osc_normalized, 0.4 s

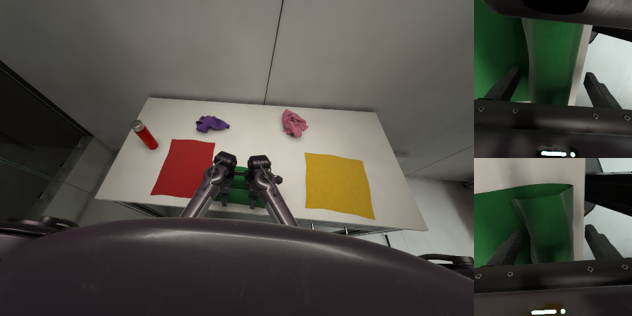R 342 -47 912, -29 1 -96, -96 3 29, 90. L 343 75 913, -29 1 -96, -96 2 29, 92. Base. Head 5 60. Camera 121 6 1640, 50 4 -87, 9 -100 0

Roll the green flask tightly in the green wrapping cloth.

[0.026, -0.001, 0.035, -0.010, -0.344, 0.026, -0.64, 0.023, -0.004, 0.030, -0.008, -0.339, 0.031, -0.68, 0.000, 0.000, 0.000, 0.000, 0.000]
